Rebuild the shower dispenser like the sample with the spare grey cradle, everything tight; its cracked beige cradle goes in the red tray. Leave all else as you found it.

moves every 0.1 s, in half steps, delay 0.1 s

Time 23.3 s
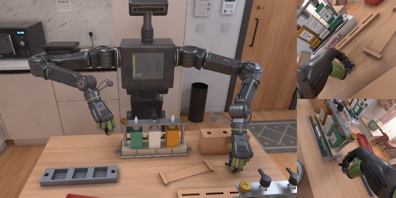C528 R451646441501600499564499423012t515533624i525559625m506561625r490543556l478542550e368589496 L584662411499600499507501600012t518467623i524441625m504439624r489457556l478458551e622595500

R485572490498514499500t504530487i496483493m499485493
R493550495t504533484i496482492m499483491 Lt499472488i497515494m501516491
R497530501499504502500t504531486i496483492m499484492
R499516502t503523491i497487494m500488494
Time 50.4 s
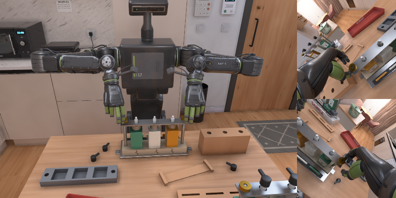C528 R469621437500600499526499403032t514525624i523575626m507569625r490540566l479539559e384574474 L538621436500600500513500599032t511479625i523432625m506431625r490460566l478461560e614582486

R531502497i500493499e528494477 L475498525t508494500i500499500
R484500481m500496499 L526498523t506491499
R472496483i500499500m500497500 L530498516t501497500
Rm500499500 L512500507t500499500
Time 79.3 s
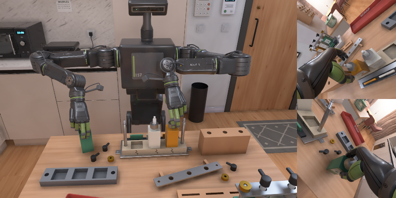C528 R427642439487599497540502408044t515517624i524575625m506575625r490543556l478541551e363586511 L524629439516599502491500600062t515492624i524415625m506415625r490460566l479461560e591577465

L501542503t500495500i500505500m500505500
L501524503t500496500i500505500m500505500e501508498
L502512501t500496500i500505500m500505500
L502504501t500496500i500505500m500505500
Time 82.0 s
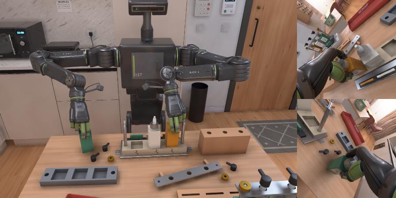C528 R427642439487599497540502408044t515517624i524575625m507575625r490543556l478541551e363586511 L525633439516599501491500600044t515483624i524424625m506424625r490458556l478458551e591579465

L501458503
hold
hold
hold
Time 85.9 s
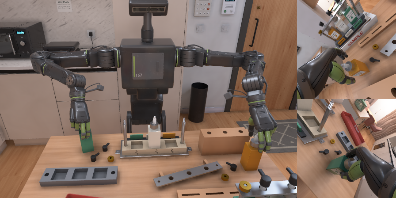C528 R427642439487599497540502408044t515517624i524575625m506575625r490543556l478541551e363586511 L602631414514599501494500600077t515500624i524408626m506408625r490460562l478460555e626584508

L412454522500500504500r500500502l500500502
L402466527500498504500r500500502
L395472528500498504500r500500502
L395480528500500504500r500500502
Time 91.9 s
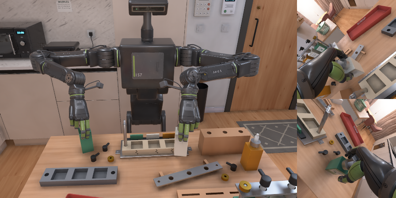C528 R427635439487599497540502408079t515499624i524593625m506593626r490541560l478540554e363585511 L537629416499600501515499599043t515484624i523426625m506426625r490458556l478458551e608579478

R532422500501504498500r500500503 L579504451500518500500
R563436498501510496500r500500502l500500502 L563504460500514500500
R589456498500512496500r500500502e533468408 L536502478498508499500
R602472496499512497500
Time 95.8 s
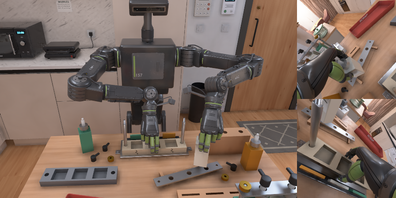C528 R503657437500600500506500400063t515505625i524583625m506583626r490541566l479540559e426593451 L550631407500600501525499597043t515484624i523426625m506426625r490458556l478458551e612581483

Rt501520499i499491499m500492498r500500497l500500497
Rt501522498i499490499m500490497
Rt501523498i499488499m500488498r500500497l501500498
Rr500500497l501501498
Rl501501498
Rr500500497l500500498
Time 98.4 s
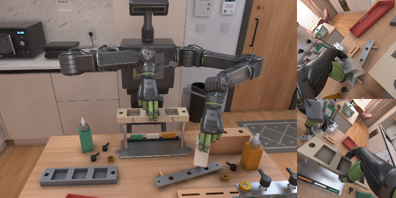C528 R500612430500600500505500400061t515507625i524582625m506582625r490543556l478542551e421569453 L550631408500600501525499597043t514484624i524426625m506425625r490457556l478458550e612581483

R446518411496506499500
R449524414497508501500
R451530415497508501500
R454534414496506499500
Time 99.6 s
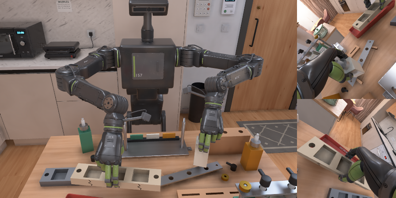C528 R469636368499600495489495401061t515507625i524582625m506582625r490543556l478542551e421586452 L550631407500600501525499597043t514484624i524426625m507425625r490457556l478458550e612581483

R475534426496506499500
R484524442496506500500
R492510471 Lt503477495
R500500496
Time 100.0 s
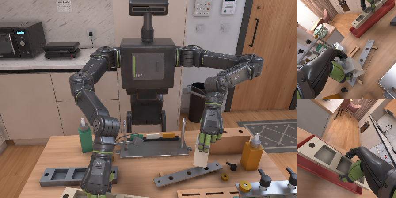C528 R464643354499600494485494401061t515507625i524582625m506582625r490543556l478542551e432590450 L550631407500600501525499597043t514484624i524426625m507425625r490457556l478458550e612581483

hold
hold
R499496504498500499500
hold
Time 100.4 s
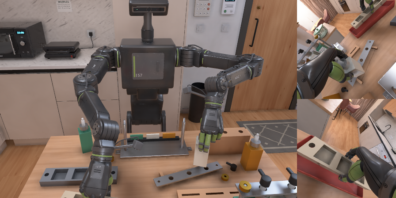C528 R464643352498600494485493401061t515507625i524582625m506582625r490543556l478542551e434591449 L550631408500600501525499597043t516484624i524426625m507425625r490457556l478458550e612581483

hold
hold
hold
hold
R497494507t500523498i500488499m499488498
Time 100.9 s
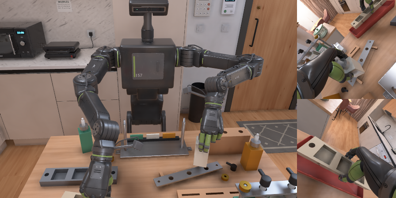C528 R464643352499600493485493401061t515507625i524582625m506582625r490543556l478542551e434591449 L550631407500600501525499597043t516484624i524426625m507425625r490457556l478458550e612581483

R499494508
hold
hold
hold
R498506510501500498500
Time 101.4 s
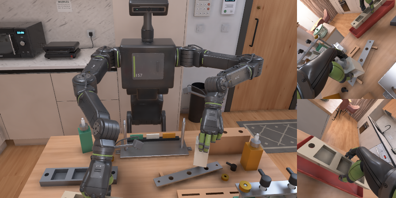C528 R464643353499600493485493401061t514507625i524582625m506582626r490543556l478542551e433591450 L550631407500600501525499597043t516484624i524426625m507425625r490457556l478458550e612581483

R499520513
R498536510
R498544506
R498544506
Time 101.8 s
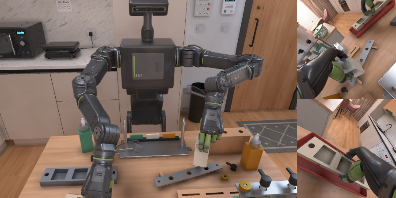C528 R464649354499600493485493401061t514507625i524582625m506582626r490543556l478542551e432593450 L550631407500600501525499597043t516484624i524426625m507425625r490457556l478458550e612581483

R499536504
R499528504
R500518506
R498506506
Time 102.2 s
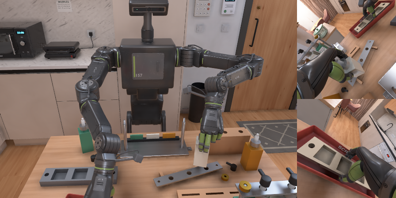C528 R464658354499600493485493401061t514507625i524582625m506582626r490543556l478542551e435598450 L550631407500600501525499597043t516484624i524426625m507425625r490457556l478458550e612581483

hold
R498500506 Lt501478495
Rt502523498
hold
Rt502517499i499491499m500491498
Rt500506500i500497500m500497500
R497498503500500500500t500499500i500501500m500501500
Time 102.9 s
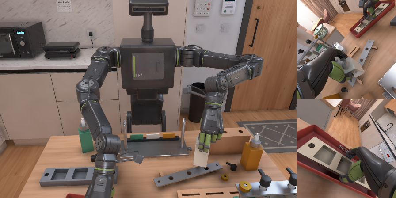C528 R464658354499600494485494401061t514506625i524582625m506582626r490543556l478542551e435598450 L550631407500600501525499597043t516484624i524426625m507425625r490457556l478458550e612581483

R499496504t500497500i500503500m500503500
R499492504t500495500i500505500m500505500
R497484503t500491500i500512500m500512500r500500503l500498504
R496472505t501494500i500509500m500509500r500499504l500499503
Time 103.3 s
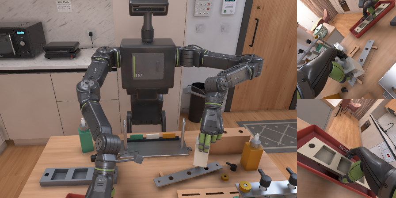C528 R465658354499600494485494401067t514503624i524585625m506586626r490543556l478542551e435598450 L550631407500600501525499597043t516484624i524426625m507425625r490457556l478458550e612581483

R498454506t501499500r500498507l501498506
R495440507t501502500r500499504l500500503
R479440526501496498500r500501503l500500503
R458450548503492499500r500500502l500500502
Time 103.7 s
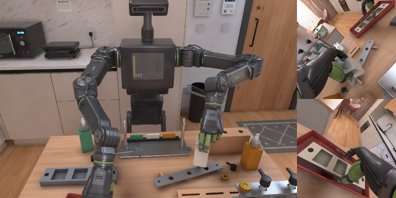C528 R464648354499600494485494401080t515499625i524594626m506594626r490541563l478540556e428592450 L550631407500600501525499597043t516484624i524426625m507425625r490457556l478458550e612581483

R441472569504492500500i499500500r500500502
R437490581504490500500
R438504583504490500500r500499502l500500501
R439510581504490500500
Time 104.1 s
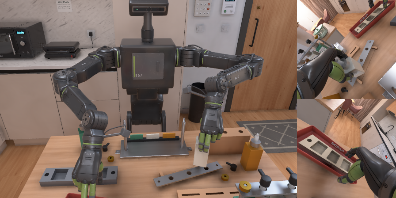C528 R454643367500600495491495401080t515500625i524594625m506595626r490541564l478540558e409589456 L550631407500600501525499597043t516484624i524426625m507425625r490457556l478458550e612581483

R441518582504490500500l500499501
R442524583504488500500l501499501
R443528581504488500500
R445532577504490500500
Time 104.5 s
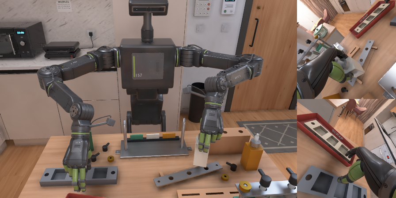C528 R440647386500600497500497400080t515500625i523594625m506595626r490540566l479539559e386590471 L550631407500600501525499597043t516484624i524426625m507425625r490457556l478458550e612581483

R454532564504492500500
R467528547504494500500
R483516528
hold
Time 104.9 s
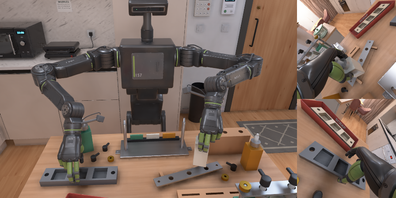C528 R430654399500600500505500400080t515500625i523594625m506595626r490540566l479539560e378592480 L549631408500600501525499597043t516484624i524426625m507425625r490457556l478458550e612581483

hold
hold
hold
hold
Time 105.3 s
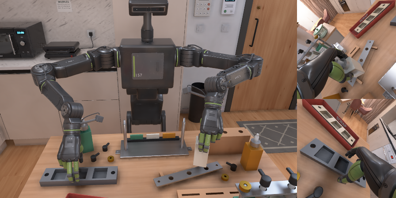C528 R430654399500600500505500400080t515500625i523594625m506595626r490540566l479539560e378592480 L550631407500600501525499597043t516484624i524426625m507425625r490457556l478458550e612581483

hold
R500498500 L501496503
hold
R502498501
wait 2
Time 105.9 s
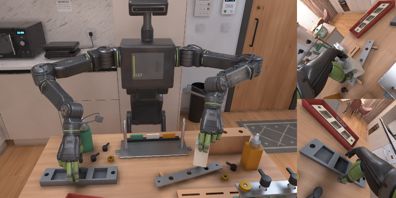C528 R430654398500600500505500400080t515500625i523594625m506595626r490540566l479539560e378592480 L550631407500600501525499597043t516484624i524426625m507425625r490457556l478458550e612581483

hold
R504504500500502500500
R508510497500504500500
R507516498
R502518501 Lt500478496
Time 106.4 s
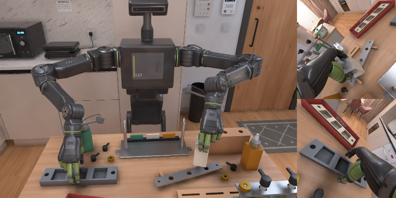C528 R432656398500600501504501400080t515500625i523594625m506595626r490540566l479539560e380593478 L550631408500600501525499597043t516484624i524426625m507425625r490457556l478458550e612581483

R499518502
R499514504
R499508504
R501504503
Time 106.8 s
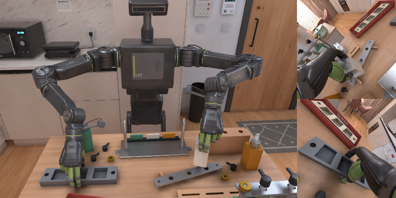C528 R432660398500600501503501400080t515500625i523594625m506595626r490540566l479539560e380594478 L550631407500600501525499597044t514484624i524426625m507425625r490457556l478458550e612581483

hold
hold
hold
Rt500504500i500496500m500496500
hold
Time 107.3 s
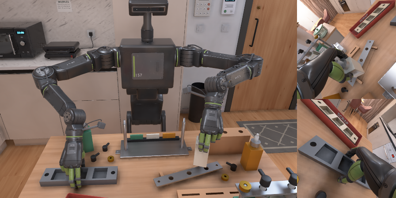C528 R432661398500600501503501400078t515501625i523593626m506594626r490540566l479539560e380594478 L550631407500600501525499597044t514484624i524426625m507425625r490457556l478458550e612581483

Rt500504500i500496500m500496500 Lt502477496
Rt500504500i500496500m500495500
Rt500504500i500496500
Ri500495500m500495500
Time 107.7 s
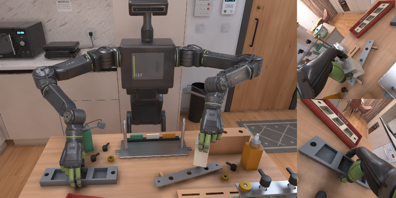C528 R432661398500600501503501400068t515505625i523588625m506588626r490540566l479539560e380594478 L550631407500600501525499597044t514484624i524426625m507425625r490457556l478458550e612581483

Rt500504500i500495500m500495500
Ri500495500m500495500
Ri500499500m500498499
Rt500513500i500496500m500495499r500500498l500500498
Rt501521498i500492500m500491498r500500497
Rt501523498i499490500m500490498l501500497
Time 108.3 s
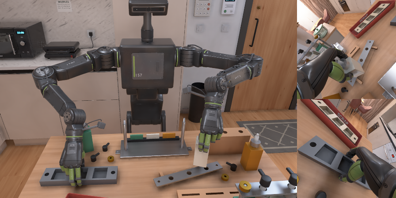C528 R432661398500600501503501400062t515508625i524585625m506585625r490540564l479539558e380594478 L550631407500600501525499597044t515484624i524426625m507425625r490457556l478458550e612581483

Rt501522497i499488499m500488498r500500497
Rt501522497r500500497l501501497 Lt503477495
Rr500500497
Rr500500497l500500498
Rr500500497l500500498
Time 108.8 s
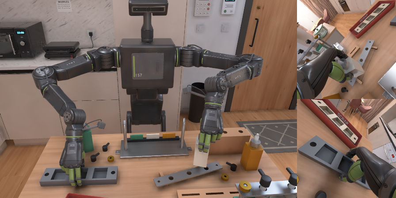C528 R432661398500600501503500400061t515508624i523584625m506584625r490540561l479540555e380594478 L550631407500600501525499597043t516484624i524426625m507425625r490457556l478458550e612581483

R499494502
R499490502
R499484502r500501498l500501498
R501476503
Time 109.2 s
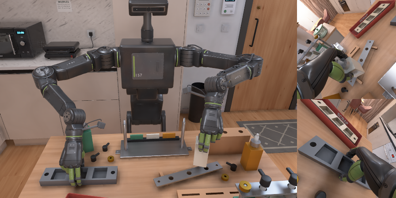C528 R431660398500600501503501400061t515509624i523584625m506584625r491540558l479540553e380594478 L550631407500600501525499597043t516484624i524426625m507425625r490457556l478458550e612581483

R501470503
R501466503r499501499l500501499
R499472502
hold
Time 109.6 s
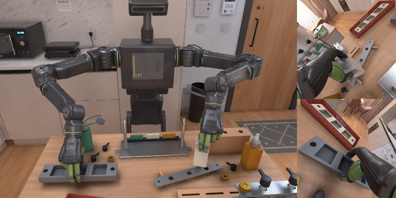C528 R432655398500600501503501400061t515509624i523584625m506584625r490541557l479541551e379592479 L550631407500600501525499597043t516484624i524426625m507425625r490457556l478458550e612581483

Rr500502500
hold
hold
R528476515
R558456527
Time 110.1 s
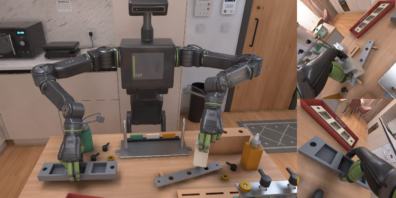C528 R431654398500600501503501400061t515509624i523584625m506584625r490543556l478542551e379592479 L550631407500600501525499597043t516484624i524426625m507425625r490457556l478458550e612581483

R575442533
R583438536500498500500
R586436537
R586438539
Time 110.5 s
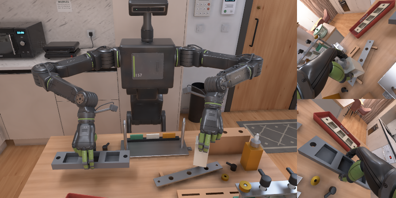C528 R446643404500600500504500400061t515509624i523584625m506584625r490543556l478542551e383589475 L550631408500600501525499597043t516484624i524426625m507425625r490457556l478458550e612581483

R584440539
R586440539500498500500
R586442539
R587442540
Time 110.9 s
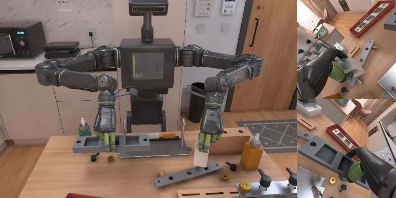C528 R465630412500600500504500400061t515509624i523584625m507584625r490543556l478542551e392583466 L550631407500600501525499597043t516484624i524426625m507425625r490457556l478458550e612581483

R588444538
R588448538502498501500
R591454542
R591462542
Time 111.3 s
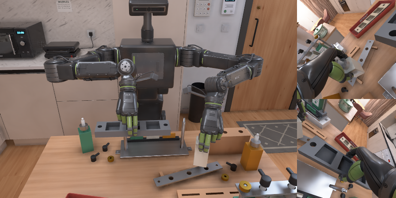C528 R487618421500600501506501400061t515509624i523584625m507584625r490543556l478542551e412575455 L550631407500600501525499597043t516484624i524426625m507425625r490457556l478458550e612581483

R580480537
R561494530
R533500519
hold
